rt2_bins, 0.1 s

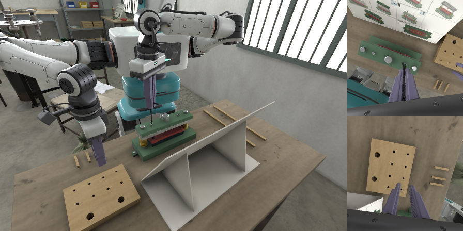R 410 -309 108, 0 -1 -100, -99 -17 0, 25. L 330 -109 210, 0 0 -100, 59 -81 0, 4. Base. Camera 836 -284 539, -72 38 -58, 44 90 4

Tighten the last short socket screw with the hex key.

0 128 128 128 128 128 128 204 128 128 128 127 128 174 255 128 128 128
